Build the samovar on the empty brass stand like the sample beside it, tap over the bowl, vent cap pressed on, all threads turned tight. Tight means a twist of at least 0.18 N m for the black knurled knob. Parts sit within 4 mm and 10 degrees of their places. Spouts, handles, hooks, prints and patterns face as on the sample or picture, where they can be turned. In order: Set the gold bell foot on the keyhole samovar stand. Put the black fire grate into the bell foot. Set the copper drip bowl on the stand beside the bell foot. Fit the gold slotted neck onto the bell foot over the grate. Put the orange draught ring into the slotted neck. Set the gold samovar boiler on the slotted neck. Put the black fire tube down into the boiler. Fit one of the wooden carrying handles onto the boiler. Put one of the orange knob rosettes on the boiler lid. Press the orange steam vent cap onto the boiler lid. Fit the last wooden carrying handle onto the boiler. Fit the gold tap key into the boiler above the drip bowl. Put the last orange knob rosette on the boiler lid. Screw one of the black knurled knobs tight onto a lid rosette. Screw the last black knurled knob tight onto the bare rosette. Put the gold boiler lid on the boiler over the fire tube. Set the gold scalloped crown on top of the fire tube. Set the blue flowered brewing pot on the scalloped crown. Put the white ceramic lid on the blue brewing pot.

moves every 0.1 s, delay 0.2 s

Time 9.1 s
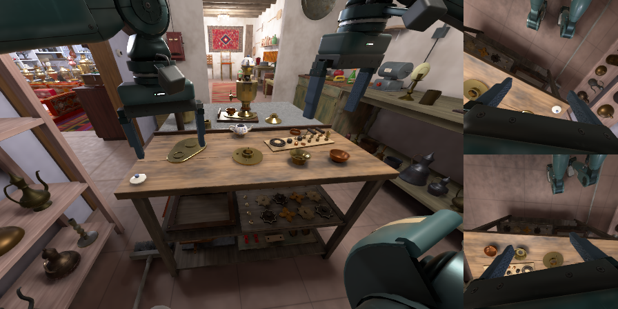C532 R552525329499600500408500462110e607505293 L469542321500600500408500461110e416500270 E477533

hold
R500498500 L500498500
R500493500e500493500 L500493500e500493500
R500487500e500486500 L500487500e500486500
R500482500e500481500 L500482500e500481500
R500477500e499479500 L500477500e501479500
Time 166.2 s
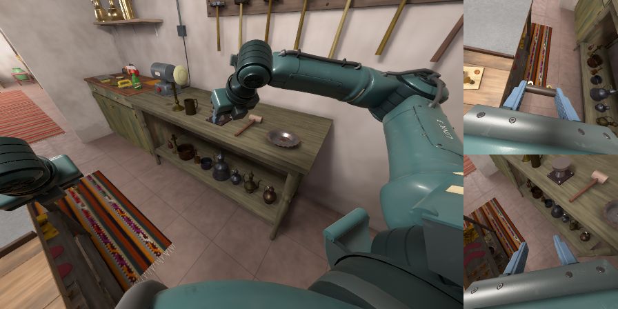C537 R495551363470575559590501544051e586524324 L393575313447574541561500579055e373538235 E473538

B483510479
B489506485
B494503492
hold
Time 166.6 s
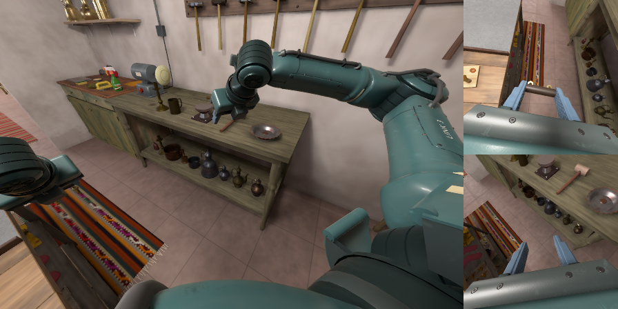C537 R495551363470575559590501544051e585524326 L393575313447574541562500579055e373538235 E473538

hold
hold
B499503503
B499507510
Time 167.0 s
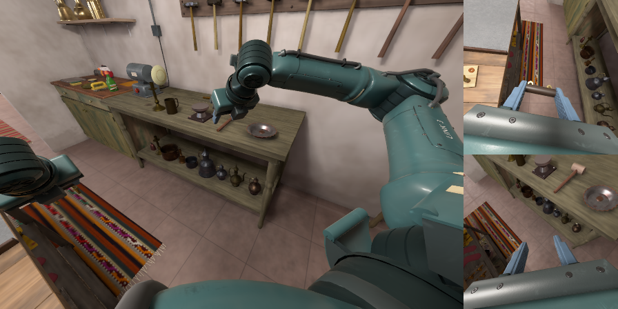C537 R495551363470575559590501544051e584524327 L393575313447574541562500579055e373538234 E473538

B499512519
B499518527
B498522534
B498526541
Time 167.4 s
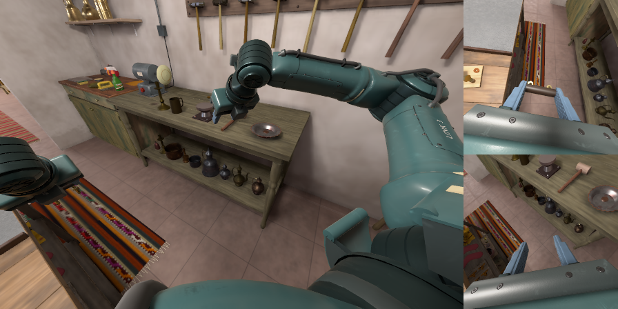C537 R495551363470575559590501544051e582524327 L393575313447574541561500579055e371538232 E473538

B498529547
B498532551
B497534554
B496535556
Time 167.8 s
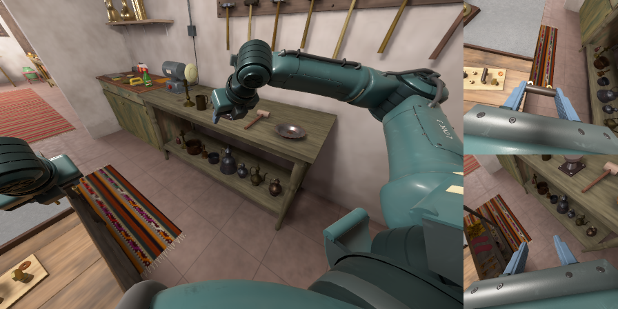C537 R495551363470575559590501544051e580524328 L393575313447574541562500579055e371538231 E473538

B496536557
B497535556
B497534554
B497532551
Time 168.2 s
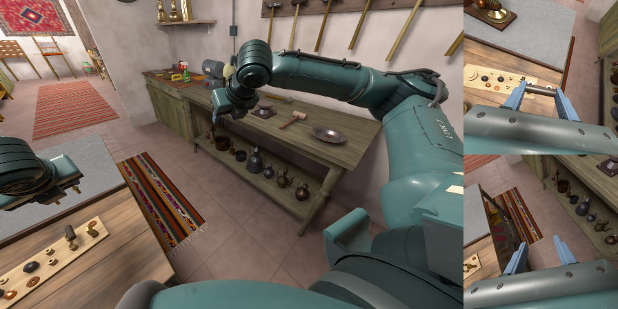C537 R495551363470575559590501544051e580524328 L393575313447574541562500579055e371538231 E473538

B498530548
B498527542
B498523535
B499518529
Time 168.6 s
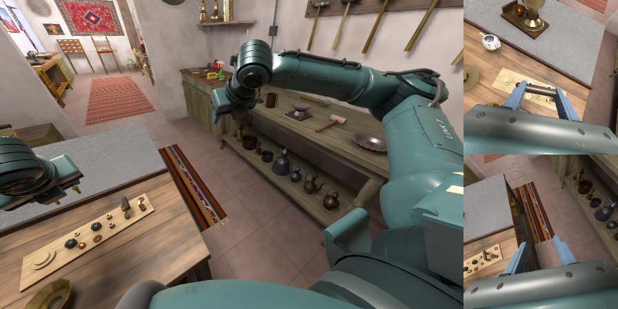C537 R495551363470575559590501544051e582524328 L393575313447574541562500579055e372538232 E473538

B500513522
B500508513
hold
hold
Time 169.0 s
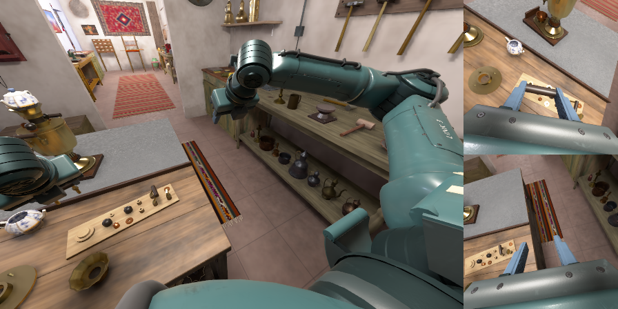C537 R495551363470575559590501544051e584524327 L393575313447574541562500579055e373538234 E473538

hold
hold
hold
hold
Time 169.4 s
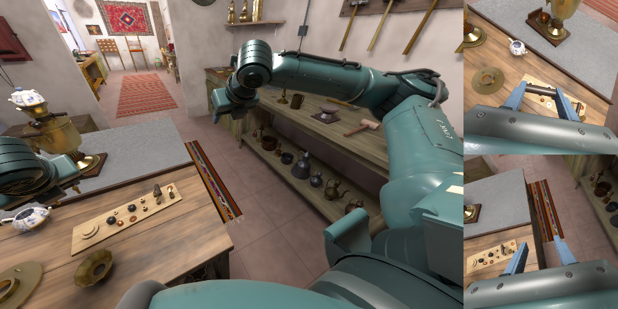C537 R495551363470575559590501544051e584524327 L393575313447574541562500579055e373538234 E473538

hold
E502500
E516500
E544500
E578500
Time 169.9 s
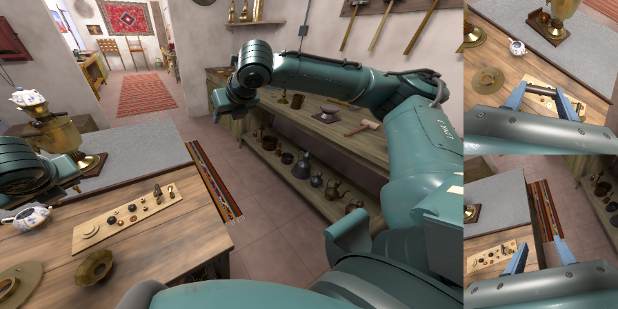C537 R497551363471575560590501543051e586524325 L395575315448574542563500578055e373538237 E474538

E608500
E628500
E635500
E629499
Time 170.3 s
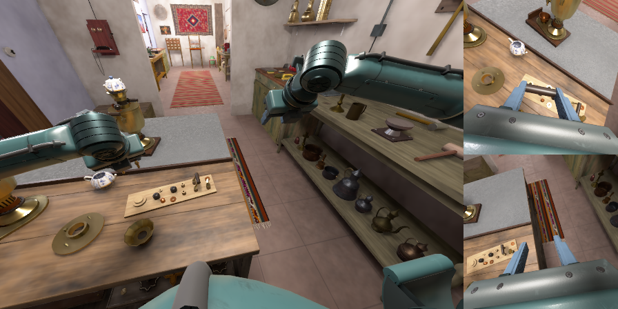C537 R550551353497575566600501503051e617524283 L437575350469574559589500546055e386538286 E498538

E608499
E575500
hold
hold
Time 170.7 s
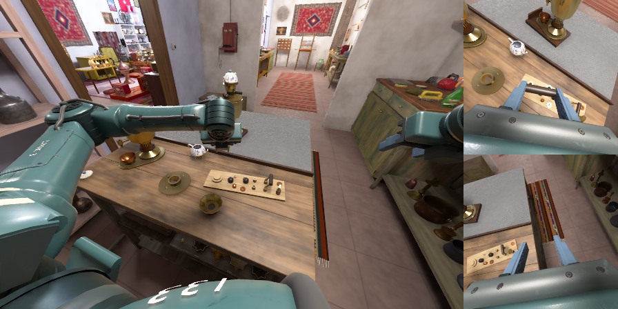C537 R603551314529575560589501455051e628524220 L503575365501574567600500498055e427538334 E526538

hold
hold
hold
hold
hold
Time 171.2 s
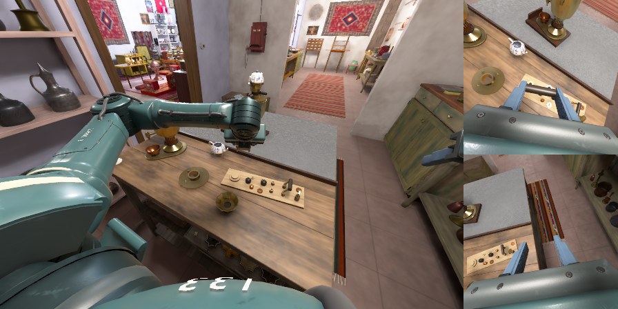C537 R608551307533575558586501450051e628524213 L511575365505574567600500492055e434538338 E530538

R497504503499500500482 L495499503500499500500
R493508507498499501500 L488499508500497500500
R487515512497499502500 L478498515500495500500
R482522518496498502500 L469498522500493500500
R477529523495498503500 L461497527500490500500
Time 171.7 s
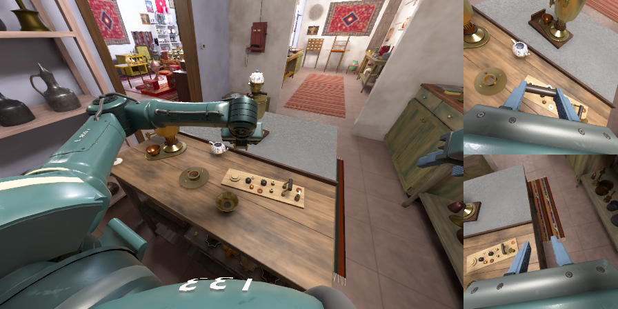C537 R605555310531577556587501450033e627525217 L505574368502574567600500497055e429538337 E530538

R474533526494498503500 L456497531500489500500
R473534527493497503500 L454496532500489500500
R472534527493497504500 L454496531501489501500
R472534527494497504500e483508538 L454495531501489501500
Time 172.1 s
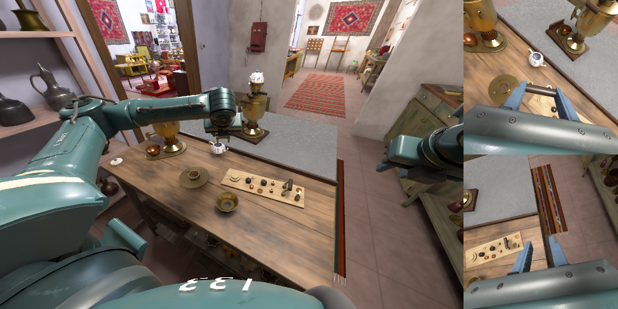C537 R594568322525583549589500454033e623527234 L487573381492575566599500512055e418539332 E530538

R472534527494497503500 L454496531500489500500
R472533527494497503500 L454496531500489500500
R472534527493497503500 L454496531500489500500
R473534528493497503500 L454496531501489500500
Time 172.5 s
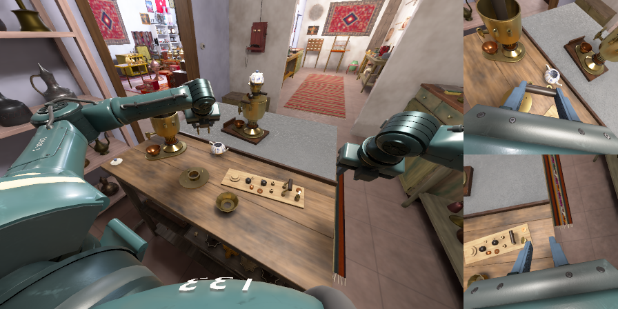C537 R582584334519589542590501457033e615533250 L466571395480574564596500529055e410539327 E530538

R473534527494497503500 L454496531501488500500e496496496
R472534527494498503500 L455496531500489501500
R473532526494498503500 L456495530500489501500
R476528524494497502500 L459496527501490500500
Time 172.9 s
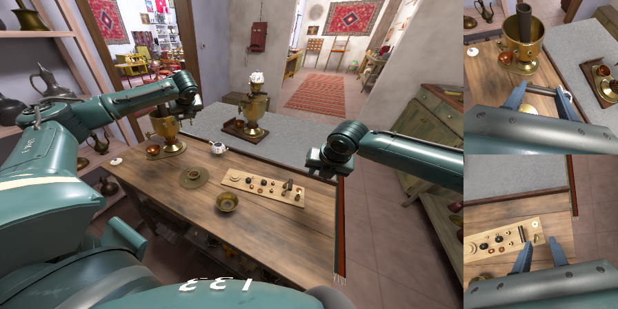C537 R570598346513594532592501461033e601540265 L445569409469574559589501545055e408537326 E530538

R480524520495498502500 L465497523501492500500
R486517513497499502500 L476497516500494500500
R492510508499499501500e485503508 L486498510500496501500
R497504504
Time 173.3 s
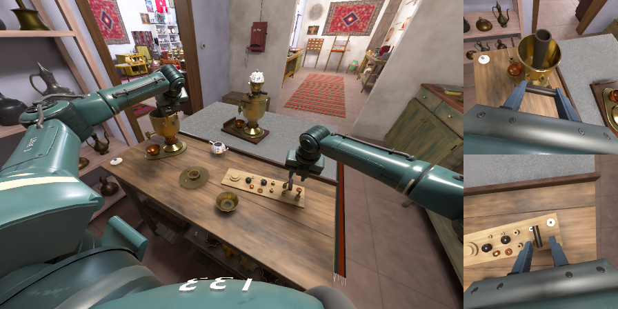C537 R561609355509596525593501463033e587547274 L430568419462575555583500556055e410537327 E530538

R499500501500500500500 L499500501
hold
hold
hold
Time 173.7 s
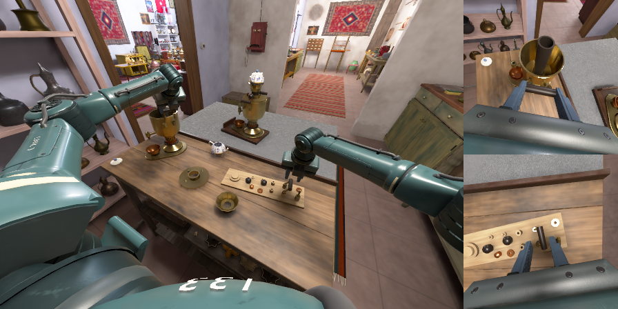C537 R560610356509597524593501464033e585547275 L428568420461574555582501557055e410537328 E530538

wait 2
L497501502500500499500
L493503505499500499500
L490507507498501498500
L490512508
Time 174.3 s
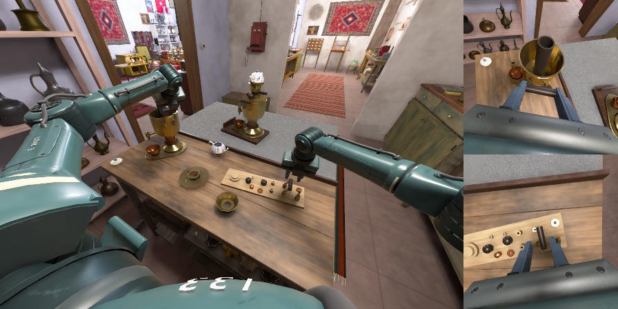C537 R560610356509597524593501464033e585547275 L427568421461575554582501558055e410537328 E530538

L493513505
L498511502500500499500
L500509500
L500507500
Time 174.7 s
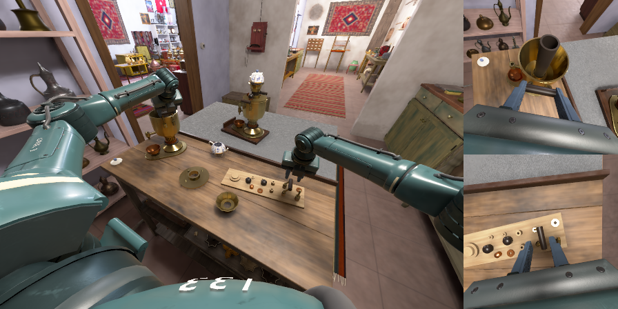C537 R560610356509597524593501464033e585547275 L424574423463576554582500557055e410539328 E530538

hold
L500501500
hold
hold
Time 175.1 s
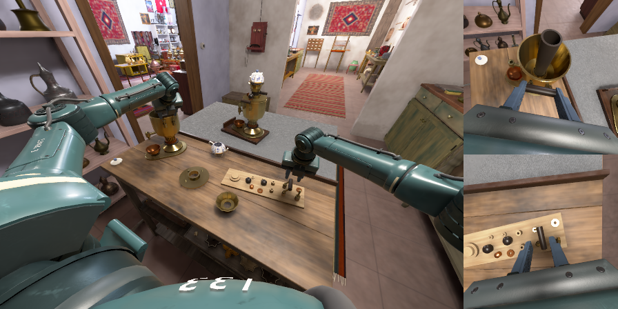C537 R560610356509597524593501464033e585547275 L424576423464576554582499557055e410539328 E530538

L500504500
L499508501
L499509501
L500506500
L500503500
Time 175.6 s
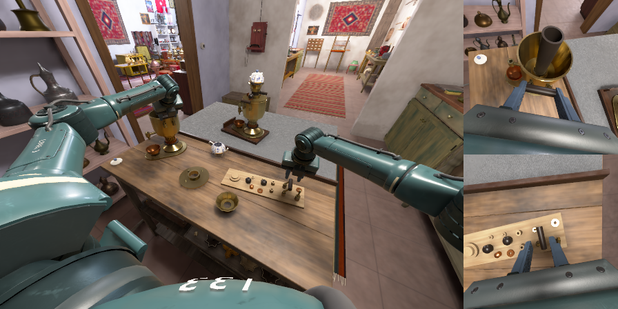C537 R560610356509597524593501464033e585547275 L424578424464576553582499557055e410540328 E530538

hold
hold
L500502500499500500510
hold
hold
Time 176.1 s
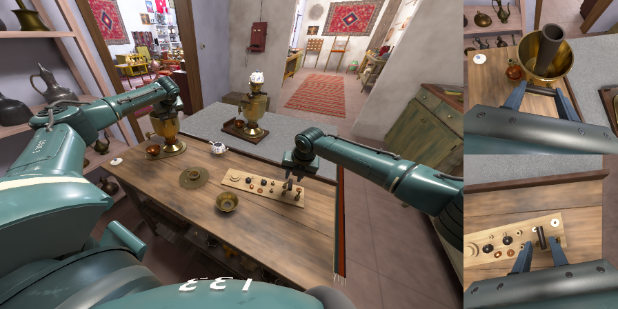C537 R560610356509597524593501464033e585547275 L424579424463576554582499557056e410541328 E530538

R500500500
R502499498 L500497500
R505497494 L500492501
R511493488 L502486499
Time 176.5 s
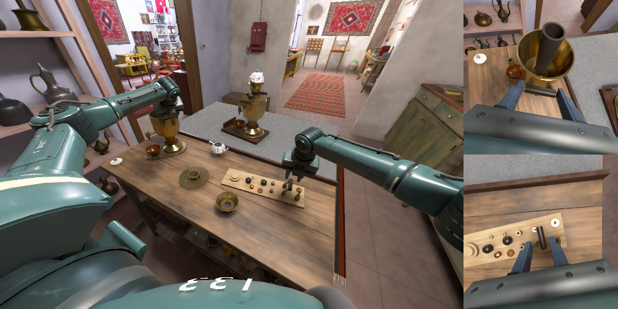C537 R560610356509597524593501464033e586547275 L424579424463576553582500557065e410540328 E530538

R518489480 L504481497
R523487474 L514485492498502499500
R524487473 L529496484496504497500
R520488477 L539507478494504496500e502498501
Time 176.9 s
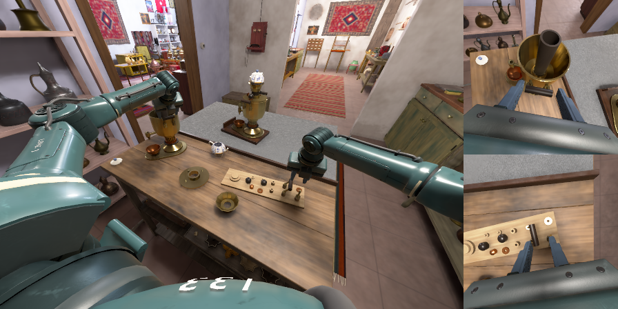C537 R566606349509596525593501464033e597544268 L425573423464577553583500556065e410539328 E530538

R513492484 L543515474493504496500e503498501
R506497492 L545519473492505496475
R502499497 L544521474492505496500
R501499500 L544522474492505496500
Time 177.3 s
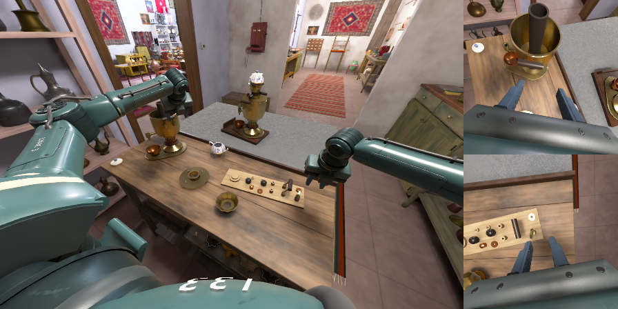C537 R574602340509596525593501464033e605542262 L443576413472583548586500551064e412539329 E530538

L544523473492505496500
L543523474492505496500
L543523475492505496500
L543524474492505496500
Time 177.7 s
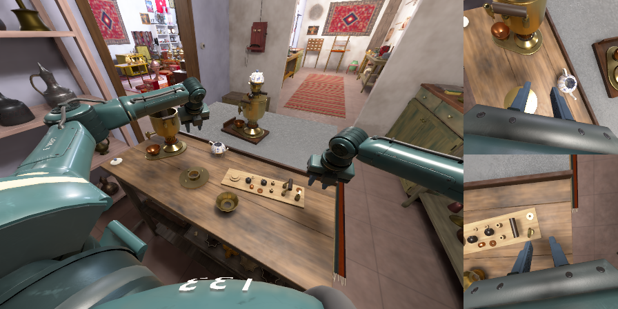C537 R574602340509597525593501464033e605542262 L462586401480590540590500544040e417541332 E530538

L543524474492505496500e518506508
L542523474493505497500e520506508
L542524474492505497500e522507508
L542524474492505497500e523510507
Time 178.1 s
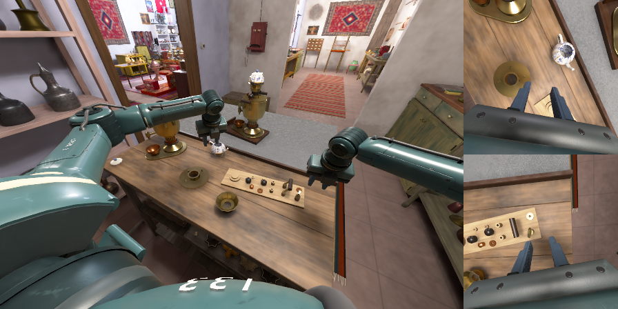C537 R574602340509597524593501464033e605542262 L482597389488595530593500537040e425545335 E530538

L542523475492505497500e527513507
L543523474492506498500e529512506
L542523474492506498500e531512505
L542523473492505497500e530513503
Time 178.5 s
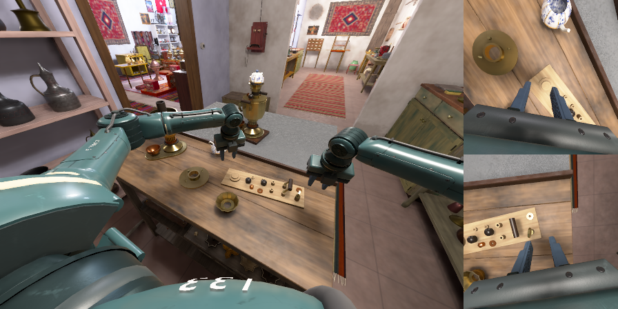C537 R574602340509597524593501464033e605542262 L500607378494598519596500529040e437550338 E530538

L543523473492505497500e533512502
L540520475492505498500e533513500
L535517478493504499500e530512498
L527513483495503499500
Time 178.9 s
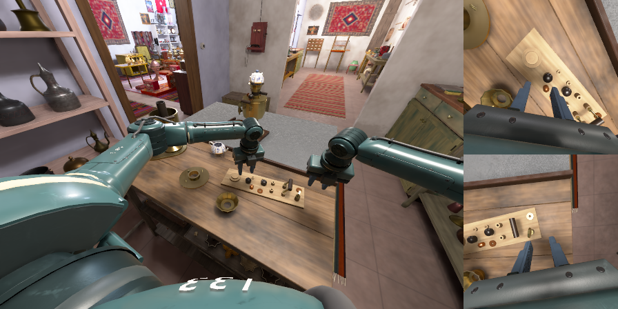C537 R574602340509597524593501464033e605542262 L519617366498600507598500521040e451555339 E530538

L517509489497502499500
L509505494
L504501498
hold
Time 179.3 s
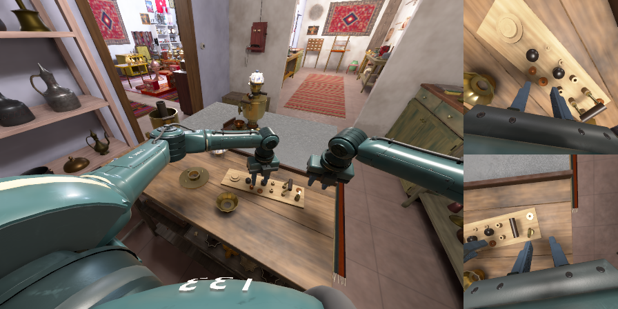C537 R574602340509597524593501464033e605542262 L529623359499600500598501517040e459559338 E530538

hold
hold
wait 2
L500505500
L501511500
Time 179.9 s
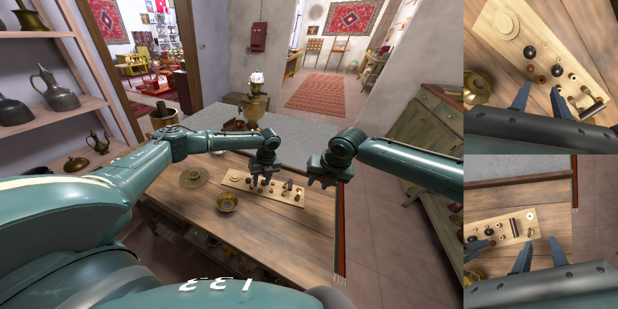C537 R574602340509597524593501464033e605542262 L530623359499600500598501517040e459559338 E530538

L501519500499501499500
L501524500
L501521500500500500500
L500514500
